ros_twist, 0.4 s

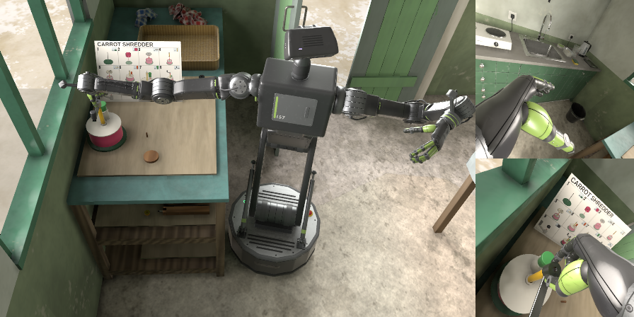R 74 -850 242, 1 -3 -100, -98 -21 0, 10, tips 16 29 124, 15 64 125, 7 45 63, -10 43 56, -22 42 51. L 232 414 457, 12 -86 -50, -99 -14 1, 96, tips 15 12 123, 21 -106 124, 4 -106 125, -13 -107 122, -28 -104 102. Base. Camera 1361 -9 1575, -64 -10 -77, -19 98 3

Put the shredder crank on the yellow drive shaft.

right_twist: {linear: {x: 0.000, y: 0.000, z: -0.014}, angular: {x: 0.00, y: 0.00, z: 0.00}}
right_gripper: {position: 0.000}
right_thumb: {thumb_x: 0.000, thumb_y: 0.000, thumb_z: 0.000}
right_index: {index_x: 0.000, index_y: 0.000, index_z: 0.000}
right_middle: {middle_x: 0.000, middle_y: 0.000, middle_z: 0.000}
right_ring: {ring_x: 0.000, ring_y: 0.000, ring_z: 0.000}
right_little: {little_x: 0.000, little_y: 0.000, little_z: 0.000}
left_twist: {linear: {x: 0.000, y: -0.001, z: 0.000}, angular: {x: 0.00, y: 0.00, z: 0.00}}
left_gripper: {position: 0.096}
left_thumb: {thumb_x: 0.000, thumb_y: 0.000, thumb_z: 0.000}
left_index: {index_x: 0.000, index_y: 0.000, index_z: 0.000}
left_middle: {middle_x: 0.000, middle_y: 0.000, middle_z: 0.000}
left_ring: {ring_x: 0.000, ring_y: 0.000, ring_z: 0.000}
left_little: {little_x: 0.000, little_y: 0.000, little_z: 0.000}
cmd_vel: {linear: {x: 0.000, y: 0.000}, angular: {z: 0.000}}
